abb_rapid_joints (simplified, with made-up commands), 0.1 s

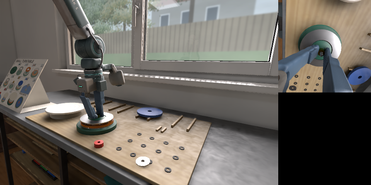R joints 12 21 124 -2 28 94, 479 -101 57, 11 -4 -99, 96 -25 12, 19. Torso joints 101. Camera 14 -411 251, 94 30 -19, 31 -95 3
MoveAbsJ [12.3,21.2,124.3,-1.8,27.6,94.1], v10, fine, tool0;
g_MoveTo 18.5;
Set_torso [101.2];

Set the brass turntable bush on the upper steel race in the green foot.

MoveAbsJ [12.2,21.3,124.2,-1.8,27.7,94.2], v10, fine, tool0;
g_MoveTo 33.5;
